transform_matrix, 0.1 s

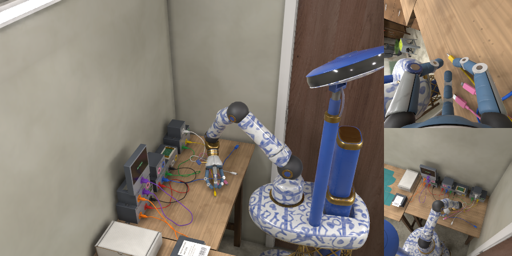R 403 -34 881, -19 72 -66, 17 -64 -75, 23, tips 0 -19 147, 17 10 147, -17 10 147. Base. Camera 140 1453 2189, 20 -82 -54, -98 -21 -4
matrix: 0.967 0.165 -0.191 0.403 0.253 -0.643 0.723 -0.034 -0.004 -0.748 -0.664 0.881; gripper: 0.023; thumb: 0.000 -0.019 0.147; index: 0.017 0.010 0.147; middle: -0.017 0.010 0.147
base: 0.000 0.000 0.000

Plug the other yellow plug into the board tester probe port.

matrix: 0.968 0.166 -0.190 0.404 0.252 -0.644 0.722 -0.022 -0.002 -0.746 -0.665 0.867; index: 0.017 0.009 0.147
